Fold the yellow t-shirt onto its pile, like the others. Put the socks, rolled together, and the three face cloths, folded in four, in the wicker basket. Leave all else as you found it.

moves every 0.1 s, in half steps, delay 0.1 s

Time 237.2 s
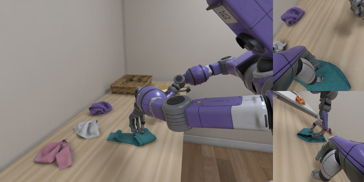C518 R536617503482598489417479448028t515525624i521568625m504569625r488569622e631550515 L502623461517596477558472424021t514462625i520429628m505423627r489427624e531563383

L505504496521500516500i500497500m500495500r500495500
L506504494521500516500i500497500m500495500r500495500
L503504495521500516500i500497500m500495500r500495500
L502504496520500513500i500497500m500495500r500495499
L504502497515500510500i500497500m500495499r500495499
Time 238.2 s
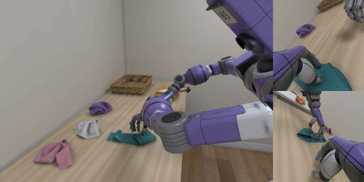C518 R536617503482598489417479448028t515525624i521568625m504569625r488569622e631550515 L502625460498600503561504421033t514462625i521420628m504407625r488410622e525568365

L500498500i500497499
L500490500502500501500i500497499
L501478498504500502500i500497499
L502466496505498503500t500499499i500496499
L507462492504496505500i500496499e491480484
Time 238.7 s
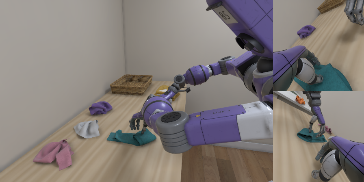C518 R536617503482598489417479448028t515525624i521568625m504569625r488569622e631550515 L502622460497600504561505421036t514462625i521415627m504406625r487406621e524568364

L516466484503490504500i500496499
L522476476502484501500i500495499
L530486471502482501500t500499500i500495499
L534492471502482501500
L536498472500484500500
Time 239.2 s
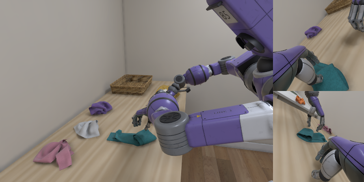C518 R536617503482598489417479448028t515525624i521568625m504569625r488569622e631550515 L508615455493600507569509429038t514460624i521407625m504406625r487406621e523566359

L533500477498488499500
L528502481498490499500
L518500487
L511500492
L504500497
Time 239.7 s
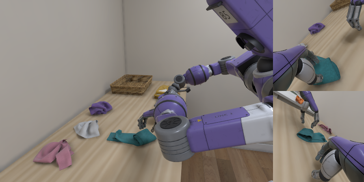C518 R536617503482598489417479448028t515525624i521568625m504569625r488569622e631550515 L514615450493600506576509435038t514460624i521407625m504406625r487406621e523568356

hold
hold
Lt501500500i500499500
Lt519493498i501489498m500494501r500498500
Lt540478489i503470489m500476499r499489499
Lt546463474i505462481m500462492r498472493
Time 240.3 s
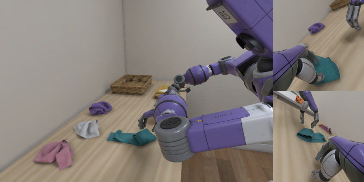C518 R536617503482598489417479448028t515525624i521568625m504569625r488569622e631550515 L515615450493600506575509435041t525457623i521400624m504402626r487405621e523568356

Lt530453461i505465476m500456482r497463486
Lt504455459i503479483m500469483r496463479
Lt492472474i501490490m500484488
Lt490486488i500496496m500492492
Lt494496498m500494494r500497496
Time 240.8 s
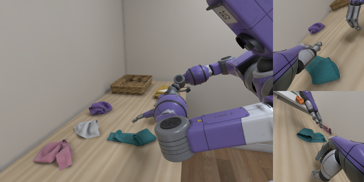C518 R536617503482598489417479448028t515525624i521568625m504569625r488569622e631550515 L515615450493600506575509435028t560398575i526358598m504352607r483357600e523568356

L503502499500498500500t497499501
L514502496500494500500t498500501i500500499e499498502
L529504493500492500500i501499498e500502504
L543508487502490501500i501500500e505512507
L553514483502486501500e508520507
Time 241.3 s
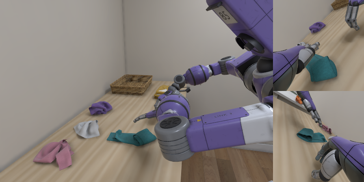C518 R536617503482598489417479448028t515525624i521568625m504569625r488569622e631550515 L519615449493600506578509438030t555396574i527356596m504346602r483355597e523568356

L555518482501486503500i500501501
L554522481499488502500
L553524479500490500500
L549524477500494500500
L548528474e510522499
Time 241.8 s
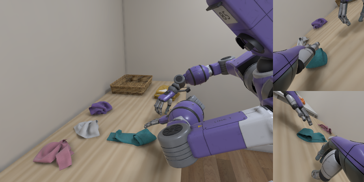C518 R536617503482598489417479448028t515525624i521568625m504569625r488569622e631550515 L532620443491599506584511447029t555396574i527357597m504346602r483355597e526575358

L547532473498498499500e508520498
L541534475
L537540479
L523548487
L510554494
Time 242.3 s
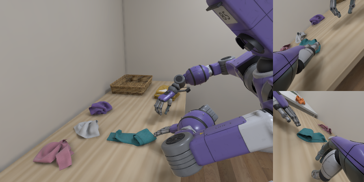C518 R536617503482598489417479448028t515525624i521568625m504569625r488569622e631550515 L543630437491599506585510448029t555396574i527357597m504347602r483355597e528581357

L497544501
L494530503e504504497
hold
hold
L500500500
